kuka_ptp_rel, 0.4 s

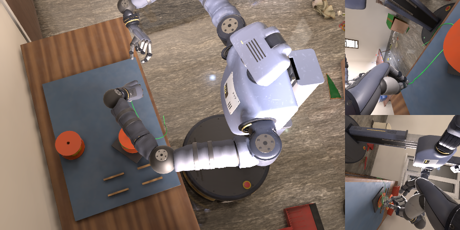R joints 64 77 -75 93 -28 83 15, 437 -287 1010, 40 75 -53, -86 51 8, 37, tips 15 21 124, 24 72 126, 6 73 126, -10 40 66, -22 39 60. L joints 83 0 -96 64 -55 67 52, 490 -163 935, 23 -48 -85, 97 19 16, 0, tips 17 -47 124, 25 -50 126, 7 -47 126, -10 -43 56, -22 -41 51. Torso joints 714. Base. Camera 429 506 2355, -7 -36 -93, -99 15 1

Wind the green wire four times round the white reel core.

R: GRIP(36.1)
L: PTP_REL {A1 -2.31, A2 0.98, A3 2.02, A4 -7.51, A5 1.53, A6 -5.61, A7 4.03}
